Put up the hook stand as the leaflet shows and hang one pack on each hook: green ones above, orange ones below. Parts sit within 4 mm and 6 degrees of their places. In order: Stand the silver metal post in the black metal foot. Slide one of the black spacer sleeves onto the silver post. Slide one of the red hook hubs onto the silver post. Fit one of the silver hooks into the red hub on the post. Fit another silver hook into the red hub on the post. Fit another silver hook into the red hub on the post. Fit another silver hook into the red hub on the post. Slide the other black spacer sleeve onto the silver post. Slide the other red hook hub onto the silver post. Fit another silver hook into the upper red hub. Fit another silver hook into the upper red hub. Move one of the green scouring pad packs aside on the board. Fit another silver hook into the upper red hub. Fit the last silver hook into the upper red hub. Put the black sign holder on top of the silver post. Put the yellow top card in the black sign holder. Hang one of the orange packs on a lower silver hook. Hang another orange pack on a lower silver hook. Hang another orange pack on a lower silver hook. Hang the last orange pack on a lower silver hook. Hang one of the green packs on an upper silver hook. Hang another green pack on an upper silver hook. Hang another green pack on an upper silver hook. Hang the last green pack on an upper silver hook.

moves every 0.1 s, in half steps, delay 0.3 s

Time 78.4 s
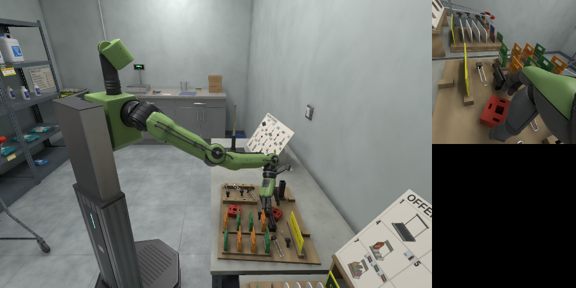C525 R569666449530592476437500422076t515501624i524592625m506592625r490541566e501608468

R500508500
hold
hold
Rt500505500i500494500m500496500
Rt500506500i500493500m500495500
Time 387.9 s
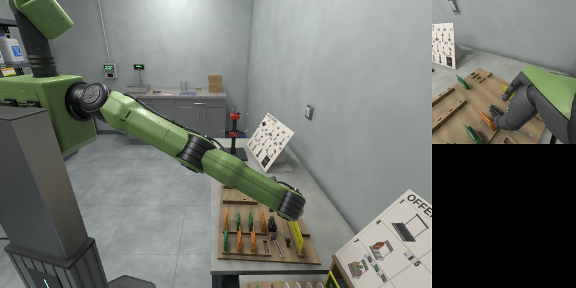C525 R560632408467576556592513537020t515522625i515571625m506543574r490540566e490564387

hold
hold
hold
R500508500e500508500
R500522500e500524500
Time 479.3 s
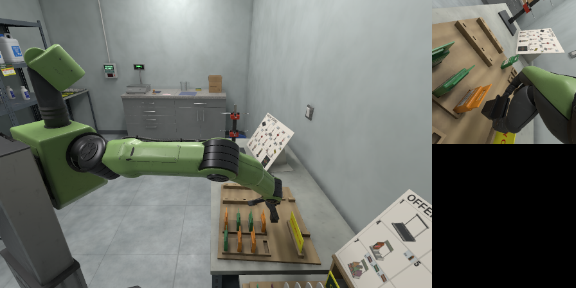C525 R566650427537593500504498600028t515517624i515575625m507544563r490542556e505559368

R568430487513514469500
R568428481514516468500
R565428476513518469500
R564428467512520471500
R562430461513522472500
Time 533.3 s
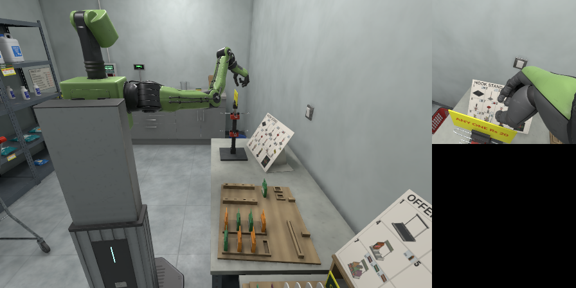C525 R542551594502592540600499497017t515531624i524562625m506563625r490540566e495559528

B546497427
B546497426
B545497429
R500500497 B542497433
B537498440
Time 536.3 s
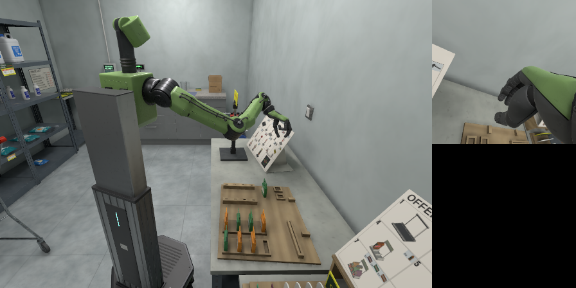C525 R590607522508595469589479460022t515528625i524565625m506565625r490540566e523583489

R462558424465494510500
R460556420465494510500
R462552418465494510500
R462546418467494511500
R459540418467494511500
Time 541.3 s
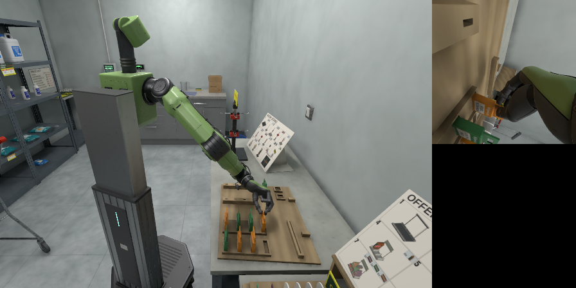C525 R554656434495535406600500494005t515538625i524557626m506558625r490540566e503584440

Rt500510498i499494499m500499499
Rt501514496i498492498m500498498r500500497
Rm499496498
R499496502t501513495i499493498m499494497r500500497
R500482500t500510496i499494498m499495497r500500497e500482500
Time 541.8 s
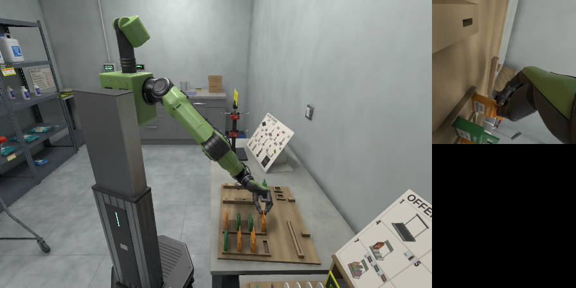C525 R554656434495535406600500494000t515539625i524555626m507554625r490540566e503584440

R500464500e500464500
R500452500t500511496r500500497e500452500
R497452500r500501497e501454498
R498458499e500458500
R500474500e500472500
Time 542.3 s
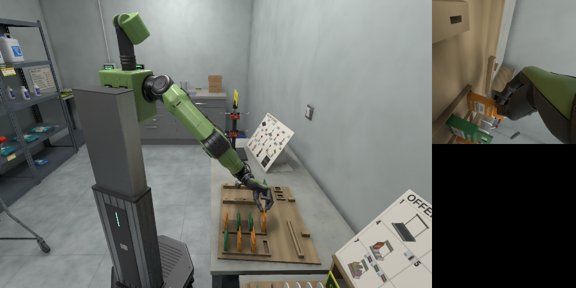C525 R554652435495535407600500494000t515541624i524553626m506554625r490540561e503580440

R500490500m500495498r500501498
hold
hold
Rr500501499
hold
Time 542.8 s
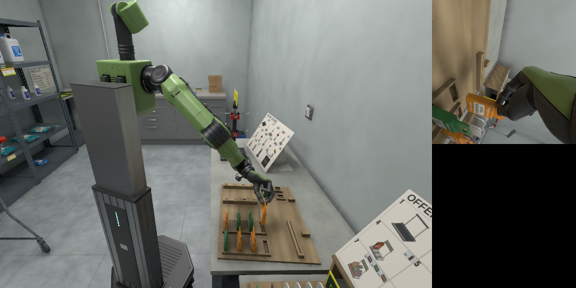C525 R554643434494535407600500494000t515541624i524553626m506554625r490541558e503571440

R508500506502496501500
R525502521505490504500
R540504536508482506500
R553504549511474509500
R559504560512468510500
R558502564512468510500
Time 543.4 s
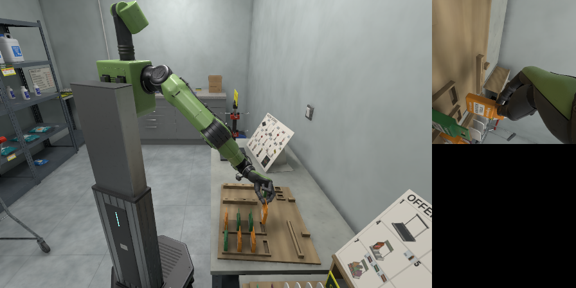C525 R556644436497537407600501497000t515541624i524553626m506554625r490543556e504571441

R554498566512466510500t501513496m499494497r500501500
R554494569511466509500t501514495i499494498m499493497
R553492571511466509500t501515495
R549490572509464508500
R545488571508464506500m500493496
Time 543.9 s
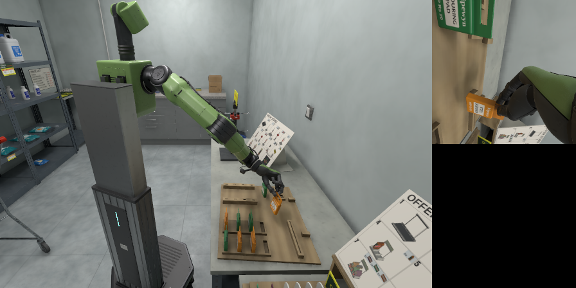C525 R572645452518547414596510525000t515541624i524553626m506554625r490543556e509568444

R542482569508464506500i498493497
R539480569507464504500
R536478572506464505500t500512496i499494498
R533476572505464504500t500510496i499495498m500495497
R530474573506464502500
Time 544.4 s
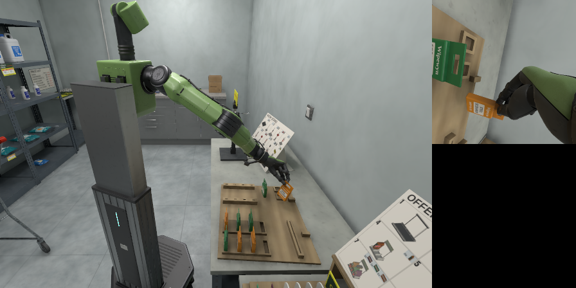C525 R587642472540555427582513556000t515541625i524553626m506554625r490543556e514563448

R526472572506464502500
R522472570504464501500
R520470569503464500500
R516468568503464500500
R513466568503462500500
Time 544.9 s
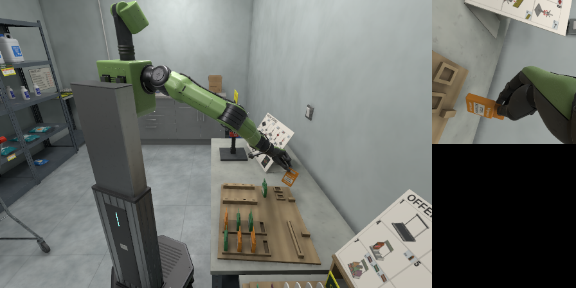C525 R596636492560560447558513580000t515541624i524553625m507554624r490543556e519557452

R510464569503462500500
R506462568504464498500t501512496m499494497
R503460568503464497500t500510497m499495498
R499460564503464497500
R496460564501464496500
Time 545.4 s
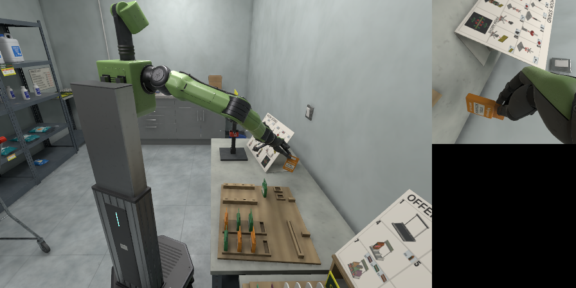C525 R601627511574561472528511595000t515541624i524553625m507554624r490543556e522551456

R491460563501464496500i499496499
R487458559501464496500
R486462551501464496500
R482480534500464497500
R480502512496464499500
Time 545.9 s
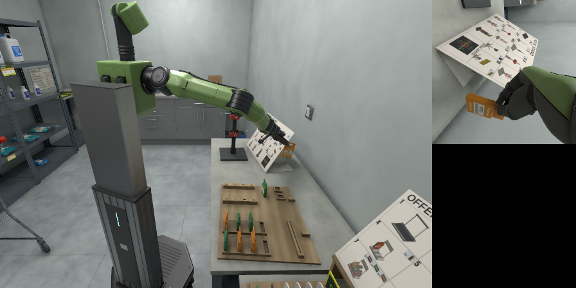C525 R601617530581559499495509599000t515541625i524554626m506555625r490543556e526545459

R480526483490466499500
R479540466489466501500
R474540460490466502500
R471536457490464502500
R469532453490464502500
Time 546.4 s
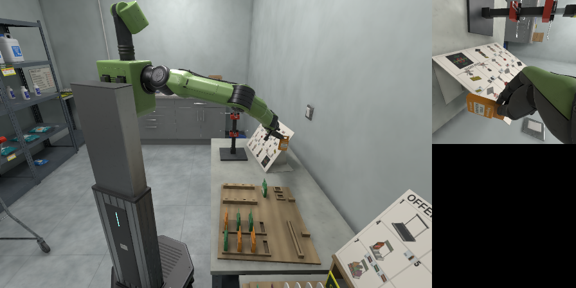C525 R596614538578557524463513592000t515541625i524554626m506554625r490543556e527542461

R466530450493464502500t501511496i499494498m499494497
R464528446495464503500t501513495m499493497
R462524442497464503500t501514495i499493498
R458516441499464504500
R456510440500464506500i499493497
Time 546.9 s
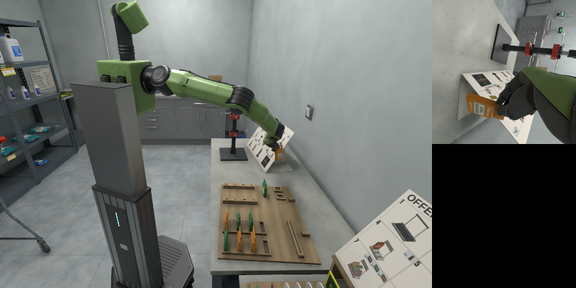C525 R588624527566561543434519573000t515541625i524554626m506554625r490543556e525544458

R454506433502464507500
R453500429505464507500
R451494428506464505500
R450486429508466506500
R450478429511466509500
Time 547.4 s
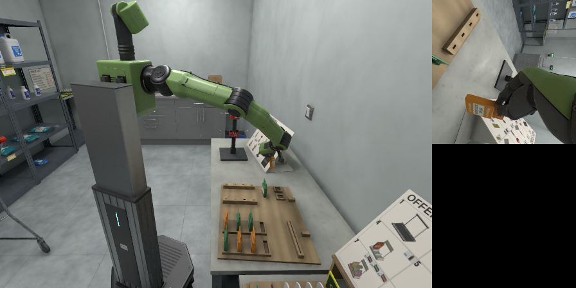C525 R575628511546563562413516547000t515541625i524552626m506554625r490543556e524545455

R450470426514468509500
R449462424515468510500
R448454422518470510500
R452448423519472511500
R457446430518476510500
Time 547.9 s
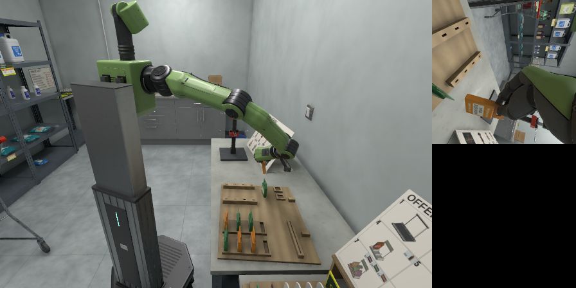C525 R560623490517558580401507516000t515541625i525553625m506554625r490543556e521546451

R467456449514482509500
R479470469509488505500
R490486487
R497496497502498501500t501511496i498497498m500494497
Rt501510497i498497499
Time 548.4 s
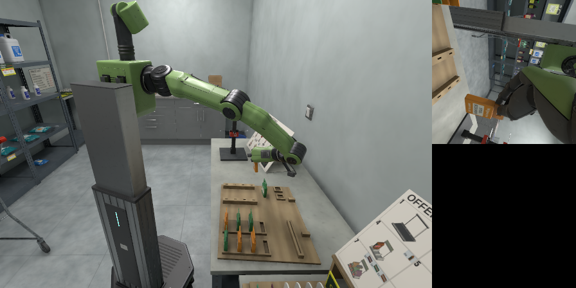C525 R549611473496546589400498496000t515541625i525553625m506554625r490543556e520546448

hold
Ri499495499
hold
B506500505
B518500515
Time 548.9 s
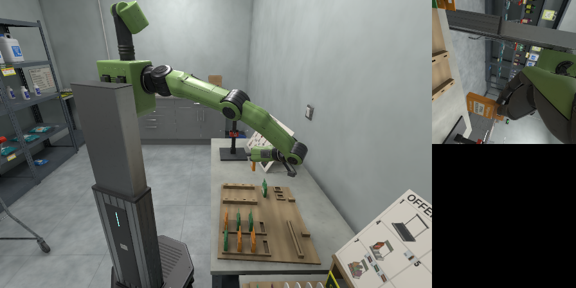C525 R547609471493544589400497493000t515541625i524554626m506554625r490543556e520545448

B532501531
R504500514 B544502547
B554504556
R501500514 B560504559
B561505557
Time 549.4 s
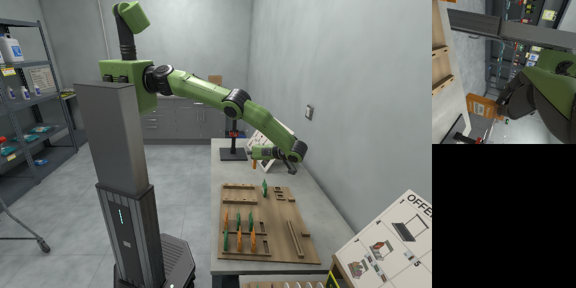C525 R550609479491544589400498491000t515541625i524553626m506554625r490543556e523546457

B557505553
B550504546
B540503534
B527503523
R498498490 B512502511
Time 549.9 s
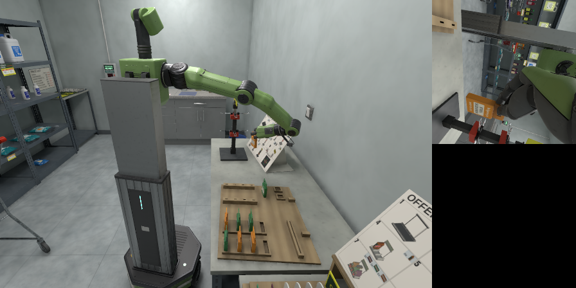C525 R560609539474544586404497472000t515541625i524553626m506554625r490543556e538545510

R497498487
hold
hold
R502500504
hold
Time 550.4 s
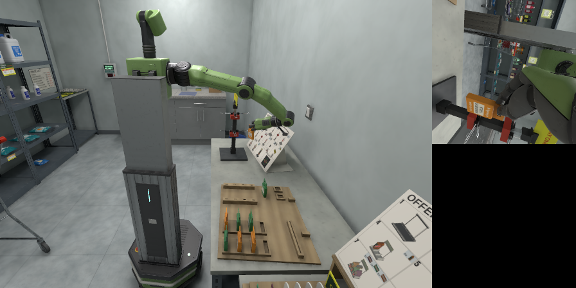C525 R560609563467545583407497465000t515541625i524553626m506554625r490543556e540545532

Ri499495498m500495498
hold
hold
R500516516500506497500 B500500500
R501536540500514494500
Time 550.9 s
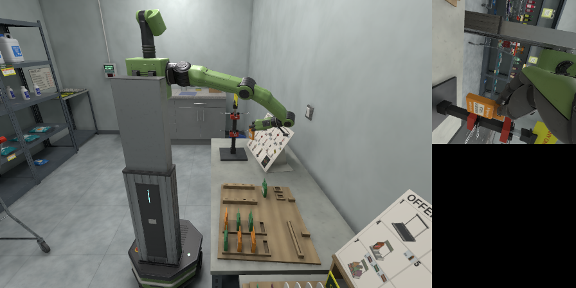C525 R560609562468545584406497465000t515541625i524553626m506554625r490543556e540545531

R500550560500520494500
R498556571500526494500t500512496i499495498m499494497
R500552581501528496500t500513495i498494497
R503544586500528497500t501514494i498493497m500493496
R505538588500530497500m500493496
